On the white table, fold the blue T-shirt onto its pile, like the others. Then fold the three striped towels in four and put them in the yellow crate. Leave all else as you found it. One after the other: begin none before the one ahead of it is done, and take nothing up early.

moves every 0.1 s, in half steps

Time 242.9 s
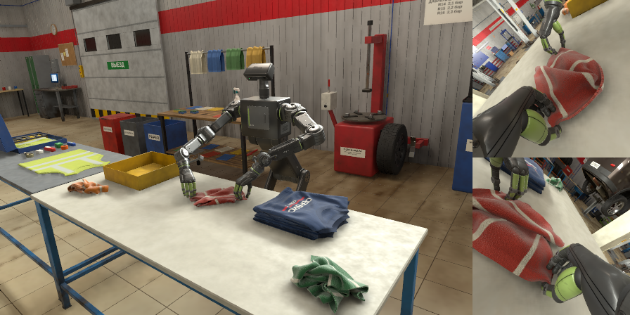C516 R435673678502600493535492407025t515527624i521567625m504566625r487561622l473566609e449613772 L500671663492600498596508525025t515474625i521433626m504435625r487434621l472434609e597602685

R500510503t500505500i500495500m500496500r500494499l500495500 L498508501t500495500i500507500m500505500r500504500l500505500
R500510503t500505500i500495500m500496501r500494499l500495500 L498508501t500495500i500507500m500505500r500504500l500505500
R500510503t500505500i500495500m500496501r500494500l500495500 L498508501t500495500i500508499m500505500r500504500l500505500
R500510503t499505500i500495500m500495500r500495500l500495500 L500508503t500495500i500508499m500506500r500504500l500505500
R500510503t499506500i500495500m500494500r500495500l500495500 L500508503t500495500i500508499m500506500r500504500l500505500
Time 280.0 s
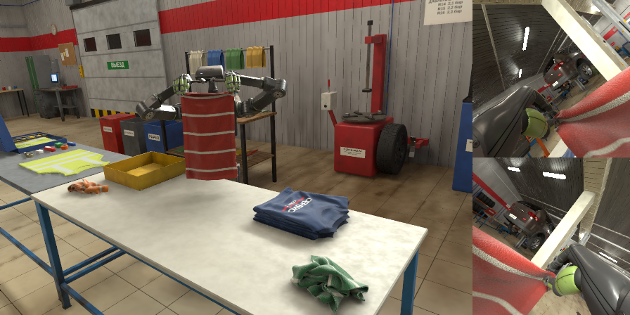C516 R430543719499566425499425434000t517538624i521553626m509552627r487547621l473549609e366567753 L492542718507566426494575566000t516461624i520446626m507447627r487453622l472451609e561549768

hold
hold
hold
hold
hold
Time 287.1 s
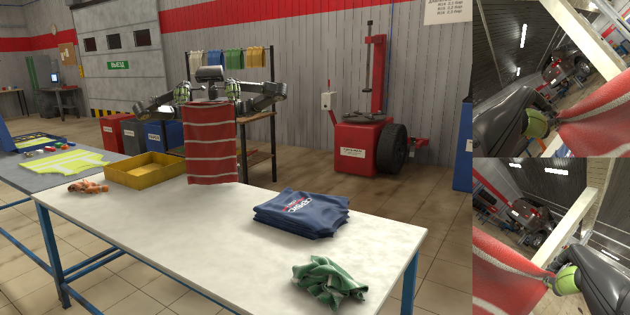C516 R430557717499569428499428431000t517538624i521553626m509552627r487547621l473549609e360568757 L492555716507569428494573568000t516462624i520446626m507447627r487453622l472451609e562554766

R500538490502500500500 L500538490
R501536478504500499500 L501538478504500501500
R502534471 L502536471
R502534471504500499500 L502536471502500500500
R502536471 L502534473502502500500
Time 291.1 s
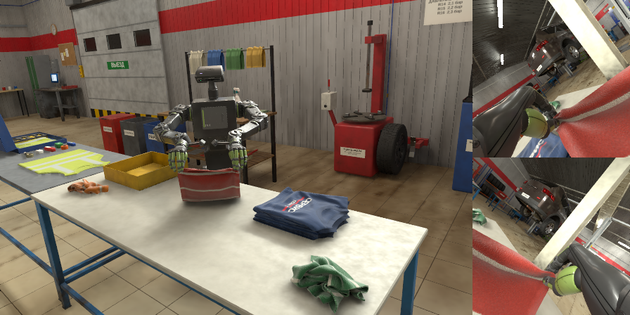C516 R433622630499579438499438421000t517538625i521553626m509552627r487547621l473549609e389599743 L495620628505579439493561579000t516462624i520446626m507447627r487453622l472451609e530591744

hold
hold
hold
hold
L500498502
R498496500
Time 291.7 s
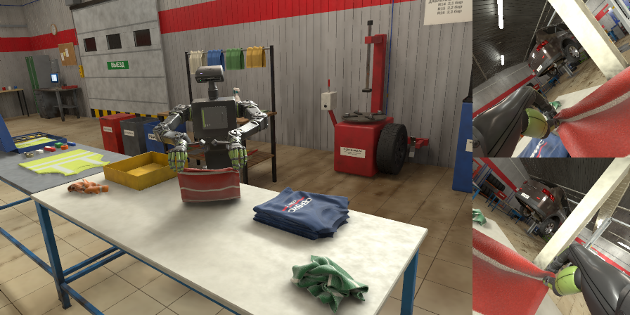C516 R433622630499579438499438421000t517538625i521553626m509552627r487547621l473549609e389599743 L495620629505579439493562579000t516462624i520446626m507447627r487453622l472451609e530591744

R498496502
hold
hold
hold
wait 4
R500502524 L498502527
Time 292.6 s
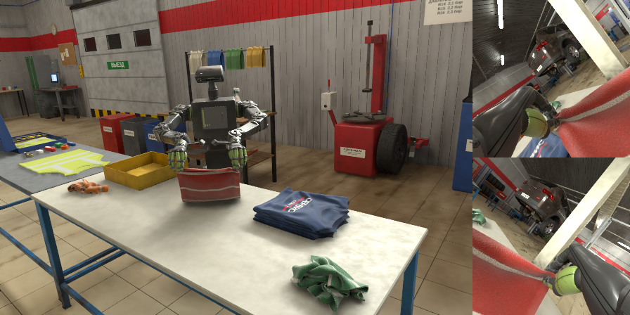C516 R432621630499579438499438421000t517538625i521553626m509552627r487547621l473549609e389599743 L495620629505579439493562579000t516462624i520446626m507447627r487453622l472451609e530591744

R499508547 L497508549
R499510559e456512515 L499510557e547504513
R499510559 L499510557e538502510
R498510555502500500500 L499510557e539504514
R498512555 L499512557
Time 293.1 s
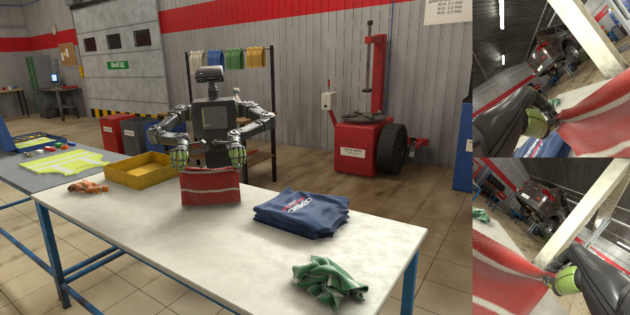C516 R432624644499578438499438422000t517538625i521553626m509552627r487547621l473549609e377603747 L494623642506578438493562578000t516462624i520446626m507447627r487453622l472451609e543592748

R499514557 L499514559
R499516559 L499514561
R499518561 L497514561
R498518563 L498518563e526506514
R498518563 L498518563
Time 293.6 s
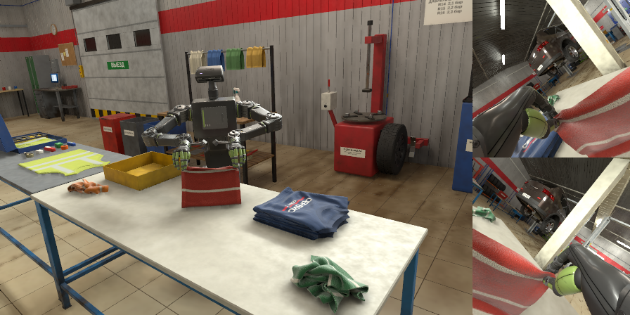C516 R431629659499579438498438421000t517538625i521553626m509552627r487547621l473549609e368608753 L493628659505578438493562578000t516462624i520446626m507447627r487453622l472451609e552595752

R497520561e473510520 L499516561
R499526559e477512520 L499526559
R498532555e483518519 L498534555
R498536553e485522521 L498536555
R498536553e487522520 L498536555
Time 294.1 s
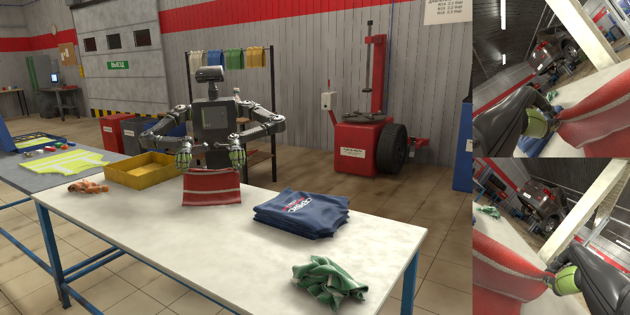C516 R431637675499579438498438421000t517538625i521553626m509552627r487547621l473549609e361613759 L493635674506578438493562578000t516462624i520446626m507447627r487453622l472451609e558600756

R500536555e487522520 L498534555
R498538553e487522520 L498536553
R499538547 L499536547
R499540543 L499538543
R500540538 L498540541
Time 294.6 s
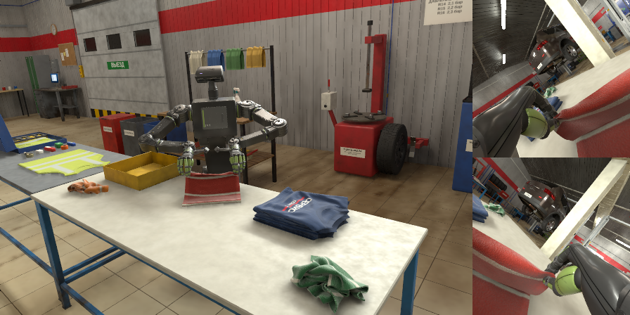C516 R430648688499579438498438421000t517538625i521553626m509552627r487547621l473549609e358619765 L492646687506578438493562578000t516462624i520446626m507447627r487453622l472451609e560607759

R500540538 L498540539
R498540539 L500538538e499520508
R498540539 L500538538e499518508
R499536531 L499538533e499520508
R499534522 L498534525e497520507
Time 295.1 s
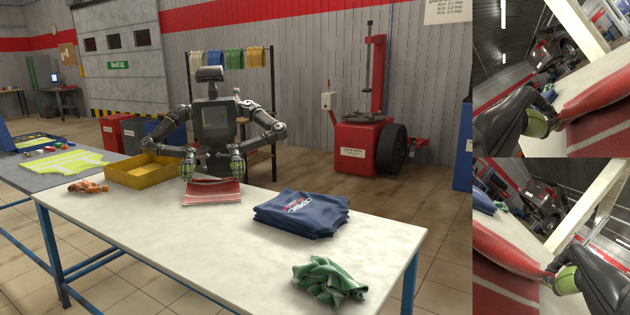C516 R430659698499579438498438421000t517538625i521553626m509552627r487547621l473549609e357625770 L492657697506578438493562578000t516462624i520446626m507447627r487453622l472451609e560613762

R499534518 L499532520502500502500e497518507
R501532518 L499532518e497518507
R501532520 L499532520500500500500e495520507
R499528518 L501528518e495518507
R500518512 L500518512e496510503
